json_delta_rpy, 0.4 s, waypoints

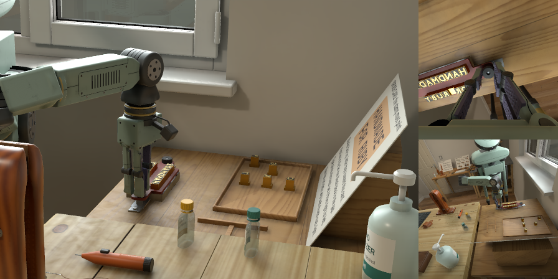R 511 -56 48, 0 0 -100, -52 -85 0, 24. Base. Camera 634 -1395 585, 1 95 -31, 100 0 4

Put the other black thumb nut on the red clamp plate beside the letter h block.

{"arm": {"position": {"x": 1.2, "y": -0.4, "z": -2.1}, "rotation": {"roll": 0.0, "pitch": 0.0, "yaw": -52.0}, "grip": 0.15}}
